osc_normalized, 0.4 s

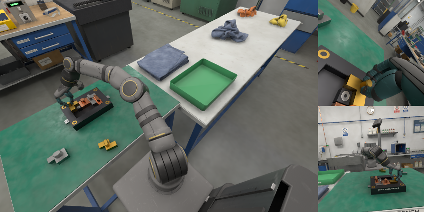R 615 131 69, 0 4 -100, 29 96 4, 8, tips 14 28 104, 21 48 105, 6 47 106. Base. Camera -6 106 598, 44 -43 -79, -70 -71 0

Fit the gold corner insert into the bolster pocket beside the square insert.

[0.008, 0.000, -0.054, 0.000, 0.000, 0.000, 1.00, 0.000, 0.000, 0.000, 0.000, 0.000, 0.000, 0.000, 0.000, 0.000, 0.000, 0.000, 0.000]
